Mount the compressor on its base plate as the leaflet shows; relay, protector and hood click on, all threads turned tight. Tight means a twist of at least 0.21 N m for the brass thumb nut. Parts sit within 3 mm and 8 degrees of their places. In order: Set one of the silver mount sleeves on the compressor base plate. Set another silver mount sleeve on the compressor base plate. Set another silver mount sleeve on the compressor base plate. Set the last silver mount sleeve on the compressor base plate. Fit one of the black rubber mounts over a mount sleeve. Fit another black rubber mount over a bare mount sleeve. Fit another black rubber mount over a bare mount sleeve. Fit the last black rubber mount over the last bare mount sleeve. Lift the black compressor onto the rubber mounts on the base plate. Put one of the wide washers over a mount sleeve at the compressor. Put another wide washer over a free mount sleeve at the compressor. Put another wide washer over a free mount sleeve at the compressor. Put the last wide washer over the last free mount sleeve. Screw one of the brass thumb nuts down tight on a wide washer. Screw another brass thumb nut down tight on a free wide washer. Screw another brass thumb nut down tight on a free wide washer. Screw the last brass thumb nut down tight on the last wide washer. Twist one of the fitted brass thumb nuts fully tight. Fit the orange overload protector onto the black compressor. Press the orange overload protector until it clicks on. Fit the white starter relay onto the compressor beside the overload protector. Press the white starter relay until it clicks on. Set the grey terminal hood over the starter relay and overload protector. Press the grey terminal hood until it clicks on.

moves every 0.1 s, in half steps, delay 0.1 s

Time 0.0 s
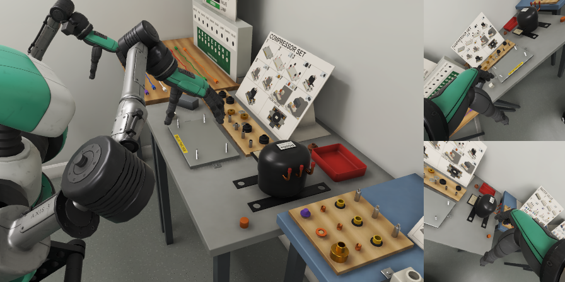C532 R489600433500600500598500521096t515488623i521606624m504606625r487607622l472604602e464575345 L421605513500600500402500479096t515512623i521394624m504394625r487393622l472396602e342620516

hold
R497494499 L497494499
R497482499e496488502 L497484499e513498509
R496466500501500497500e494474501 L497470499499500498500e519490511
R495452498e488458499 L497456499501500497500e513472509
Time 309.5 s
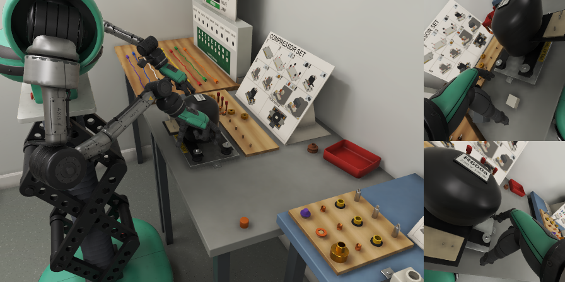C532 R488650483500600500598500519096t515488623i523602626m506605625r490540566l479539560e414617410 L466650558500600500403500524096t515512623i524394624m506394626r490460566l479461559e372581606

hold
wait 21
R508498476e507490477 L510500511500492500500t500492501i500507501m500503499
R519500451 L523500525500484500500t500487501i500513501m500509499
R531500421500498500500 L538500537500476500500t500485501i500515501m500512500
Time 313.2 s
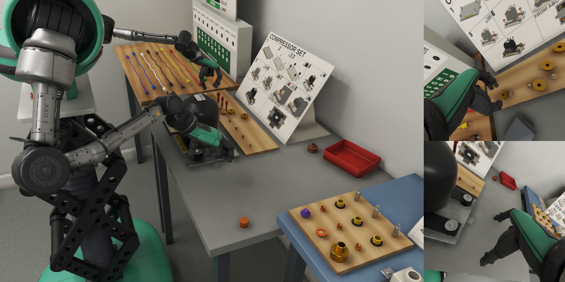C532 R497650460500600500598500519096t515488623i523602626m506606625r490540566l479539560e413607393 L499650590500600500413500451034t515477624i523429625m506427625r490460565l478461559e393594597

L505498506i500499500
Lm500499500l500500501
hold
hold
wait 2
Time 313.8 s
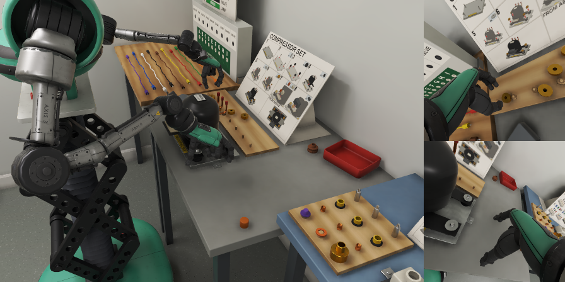C532 R497650460500600500598500519096t515488623i523602626m506606625r490540566l479539560e413607393 L500650591500600500414500449036t515478625i524428625m506427625r490460566l479461560e395595596

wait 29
L498522496
L497546493
L497556493
L498550496t500496500i500502500m500502500
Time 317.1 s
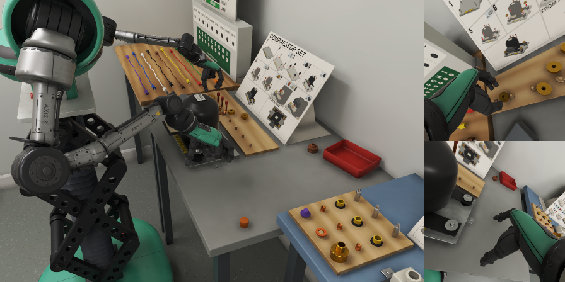C532 R497650460500600500598500519096t515488623i523602626m506606625r490540566l479539560e413607393 L500654590500600500414500449036t515478625i524428625m506427625r490460566l479461560e395596595

L499534498t500494500i500505500m500505500
L500520500t500494500
Lt500495500i500505500m500505500
Lt500500499i500505500m500505500
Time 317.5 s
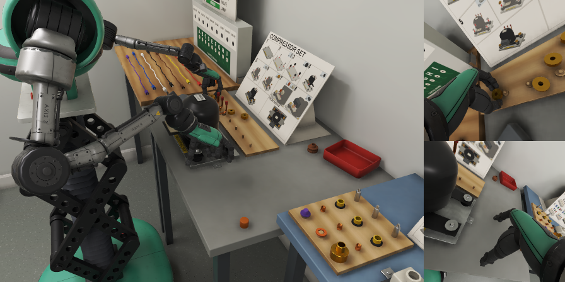C532 R497650460500600500598500519096t515488623i523602626m506606625r490540566l479539560e413607393 L499662590500600500414500449027t515474625i524432625m506431625r490460566l479461560e395599593

Lt500501500i500505500m501500500
Lt500492498i500502499m500502499
Lt502477494i499506498m500507497r500500497l500500498
Lt503468488i498511496m499513495l501500497
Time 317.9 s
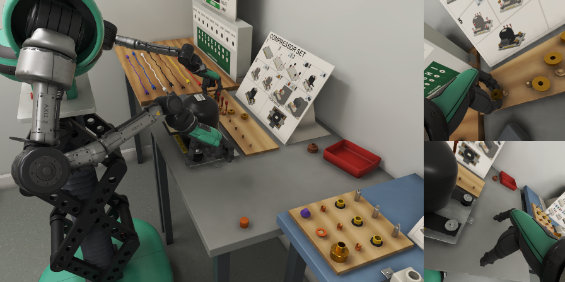C532 R497650460500600500598500519096t515488623i523602626m506606625r490540566l479539560e413607393 L499662590500600501414500449024t515474625i524435626m507434625r490460566l479461560e395599593

L500494500t502477492i498510497m499511496r500500497
L500486500t502477492i498512496m499513495r500500497l501499497
L500468500r500500497
L496454495t502476491r500500497l500500498
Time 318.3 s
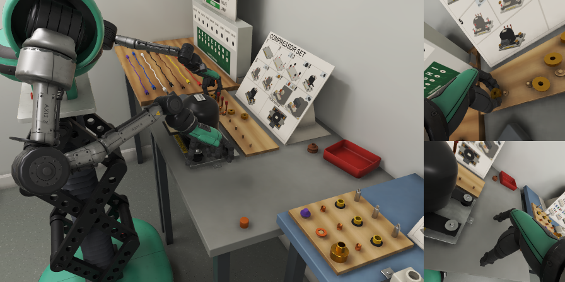C532 R497650460500600500598500519096t515488623i523602626m506606625r490540566l479539560e413607393 L499661590500600500414500449021t515469624i523435625m506433625r490460562l479461556e395598593

L484446472i499512496m500514494r500500497l500500498
L471448443t502475490i499513496l500500498
L457466419t503471489i498514496m500515494r500499497l500499498e480502505
L450488404t503468487i497515495m500517493l500499498e480510496
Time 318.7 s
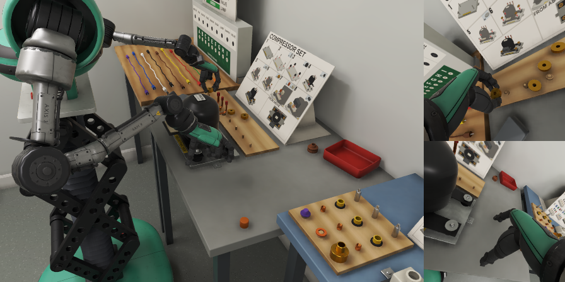C532 R497650460500600500598500519096t515488623i523602626m506606625r490540566l479539560e413607393 L495650583500600501414501449020t515469624i524435625m506434625r490460559l479460553e391597595

L447500399498500501500
L447500399r500499499l500499499
L447500399
L447500399
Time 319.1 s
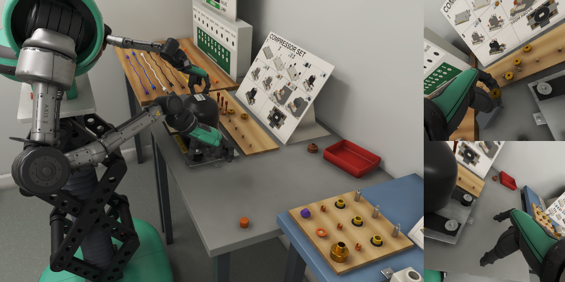C532 R497650460500600500598500519096t515488623i523602626m506606625r490540566l479539560e413607393 L486650564500600500414500449020t515469624i523435625m507434625r490459557l478459551e389600593

L448500401r499499499
L450498404500500500500e502528468
L458498421e504522471
L470498441
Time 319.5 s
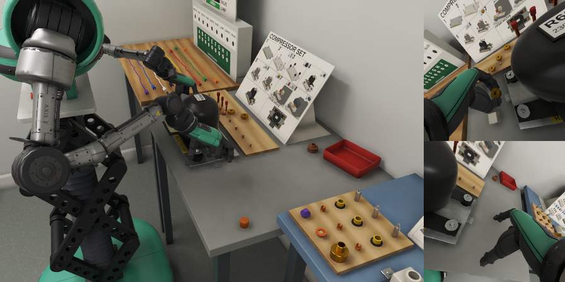C532 R497650460500600500598500519096t515488623i523602626m506606625r490540566l479539560e413608393 L475650544500600500414500448020t515469624i523435625m507434625r490458556l478458551e388606586

L484500468
hold
hold
hold
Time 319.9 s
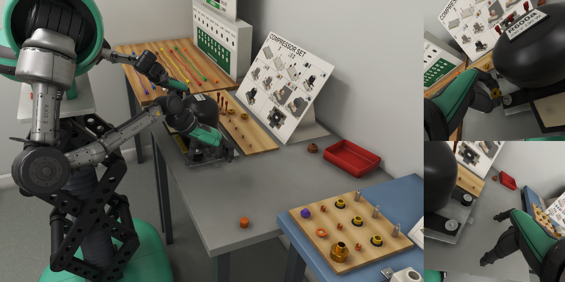C532 R497650460500600500598500519096t515488623i523602626m506606625r490540566l479539560e413607393 L471649536500600500414500448020t515469624i523435625m507434625r490458556l478458551e388609583

hold
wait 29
Lt502469487m499517492r500499500
hold
hold
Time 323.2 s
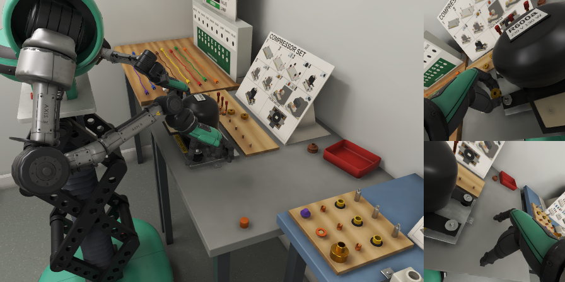C532 R497650460500600500598500519096t515488623i523602626m506606625r490540566l479539560e413607393 L471650536500600500414500449020t515469624i523435625m507434625r490457556l478458551e388609583

hold
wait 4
L499500498
L494500487
L489504477
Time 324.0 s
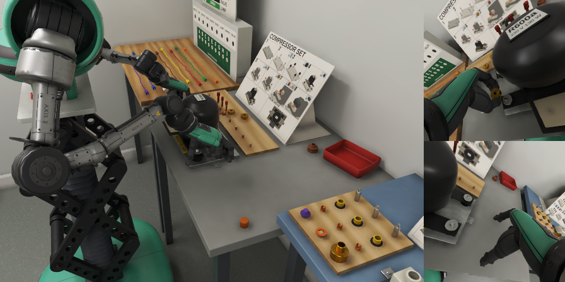C532 R497650460500600500598500519096t515488623i523602626m506606625r490540566l479539560e413607393 L471650536500600500414500449020t515469624i523435625m507434625r490457556l478458551e388609583

L489506472
L491508477
L495508489
L498508501
